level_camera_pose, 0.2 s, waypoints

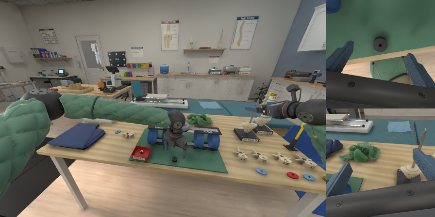R 498 221 522, -5 29 95, 98 -17 10, 110. L 64 465 446, 2 100 3, 85 0 -53, 93. Base. Camera 536, 0 41 91, 100 0 0
R625555381495529595598483510110 L516616362502600503585500447093 B500500500

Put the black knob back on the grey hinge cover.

R625555381495529595598484510110 L516619361501600500585500447093
